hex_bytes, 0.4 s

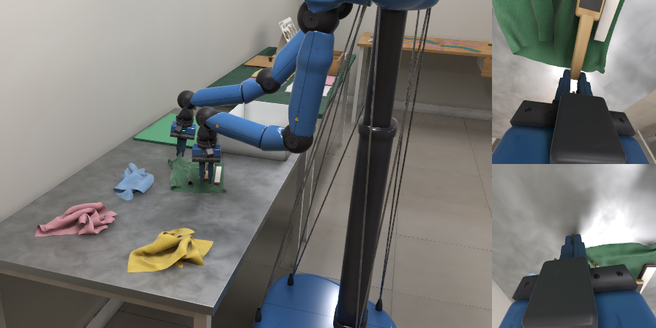R -231 782 1975, -13 99 4, 99 13 3, 5. L -108 759 1678, 0 100 0, 100 0 -1, 17. Base. Camera 1612, 2 38 92, 100 -4 0

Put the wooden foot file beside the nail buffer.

800800800800800800FF59CD82D87F8017F880DE92800800800
